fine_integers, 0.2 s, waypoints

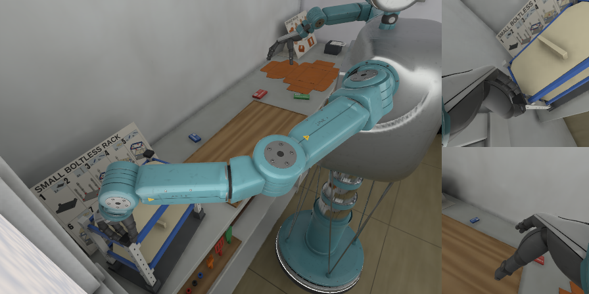R 411 -301 354, 8 39 -92, 99 -15 2, 96, tips 15 -12 123, 21 106 124, 4 106 125. L 458 693 295, -16 4 -99, -98 -14 16, 22, tips 12 -24 124, 21 -60 125, 4 -62 124. Base. Camera 77 848 835, 39 -65 -65, -88 -47 -6
41149,-30106,35387,-21595,-18603,-4662,9600,1507,-1203,12307,2120,10563,12425,406,10632,12533,45849,69311,29522,23070,-20031,-2307,2232,1236,-2391,12351,2080,-6049,12515,421,-6198,12402,0,0,0

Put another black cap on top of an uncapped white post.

41185,-30106,35429,-21587,-18676,-4683,9600,1500,-1198,12309,2123,10560,12426,403,10630,12534,45661,69434,29522,22906,-20197,-2368,844,1418,-3644,12117,2039,-5306,12288,446,-5607,12159,-4,-54,-5
